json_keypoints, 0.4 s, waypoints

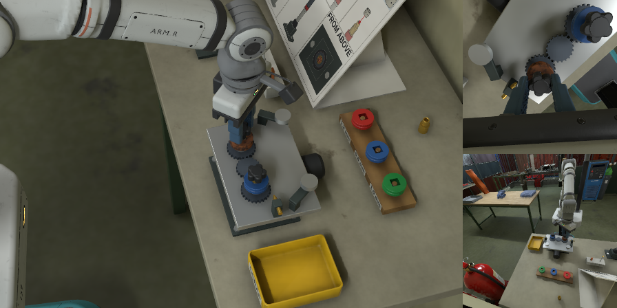R 577 102 121, 0 0 -100, -60 -80 0, 29. Camera 457 -642 1072, 8 59 -81, 99 -14 0
{"arm": {"points": [577.1, 102.6, 240.6, 591.7, 121.8, 120.5, 562.4, 83.0, 120.6]}}

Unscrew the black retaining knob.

{"arm": {"points": [578.1, 102.7, 240.4, 577.6, 131.8, 120.3, 576.6, 73.2, 120.4]}}
